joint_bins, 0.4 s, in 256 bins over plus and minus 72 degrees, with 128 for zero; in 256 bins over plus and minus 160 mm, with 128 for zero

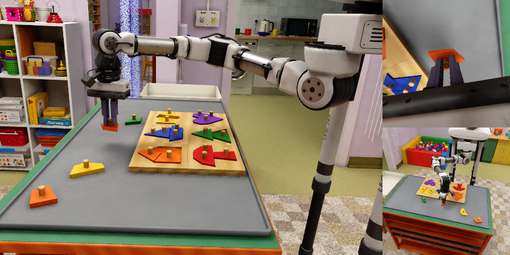R joints 53 97 -86 85 -84 94 -47, 807 -102 83, 1 0 -100, 98 -19 1, 13. Torso joints 547. Base. Camera 590 780 388, -2 -94 -34, -100 1 4

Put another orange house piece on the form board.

135 129 130 145 130 127 190 0 129 128 128 128
